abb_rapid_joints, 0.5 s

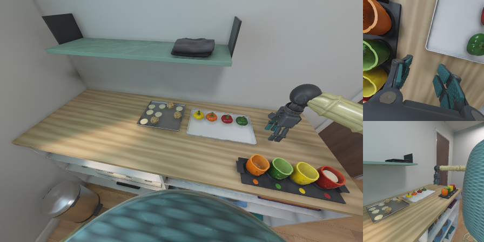R joints 98 73 86 120 -87 -92 -39, 609 -380 942, 0 -1 -100, 100 -6 0, 61. Torso joints 586. Base. Head 11 45. Camera 129 14 1436, 69 13 -71, 19 -98 0
MoveAbsJ [97.7,72.6,86.0,120.3,-86.8,-92.0,-38.7], vmax, fine, tool0;
g_MoveTo 60.7;
Set_torso [585.9];
Set_base [0.0,0.0,0.0];
Set_head [10.8,45.4];

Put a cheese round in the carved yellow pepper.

MoveAbsJ [94.2,57.3,86.8,117.1,-88.2,-89.5,-26.6], vmax, fine, tool0;
